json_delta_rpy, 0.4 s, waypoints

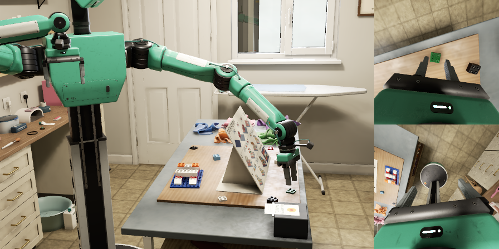R 404 -130 1347, 0 0 -100, 0 -100 0, 110. L 650 677 906, 14 8 -99, 48 -88 0, 42. Base. Camera 1979 -308 1604, -89 36 -27, 39 92 -3

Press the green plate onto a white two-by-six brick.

{"right": {"position": {"x": -0.3, "y": -0.2, "z": 0.0}, "rotation": {"roll": 0.1, "pitch": 0.0, "yaw": 0.0}}, "left": {"position": {"x": -0.5, "y": -0.2, "z": -2.9}, "rotation": {"roll": 0.2, "pitch": -0.6, "yaw": 0.0}}}
